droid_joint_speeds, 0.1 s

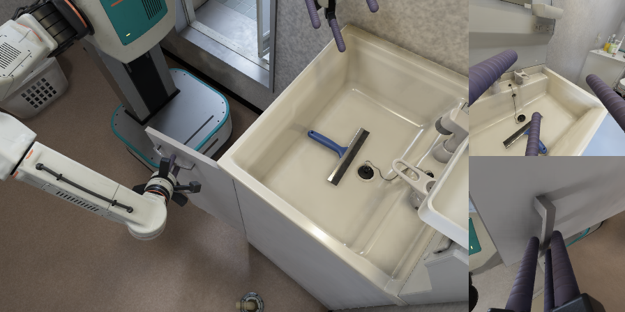R joints 127 43 14 96 22 -92 117, 458 -256 706, -53 63 -57, 79 12 -61, 22. L joints 160 11 -5 118 133 -66 69, 690 153 1013, 74 -67 -8, -61 -71 34, 116. Torso joints 518. Camera 907 -391 1507, -36 29 -89, 75 65 -9

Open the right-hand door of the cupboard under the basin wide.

[0.00, 0.01, -0.01, -0.01, 0.00, -0.01, -0.01, 0.64, -0.16, -0.23, -0.05, -0.20, -0.37, 0.13, 0.26, 0.03, 0.003]
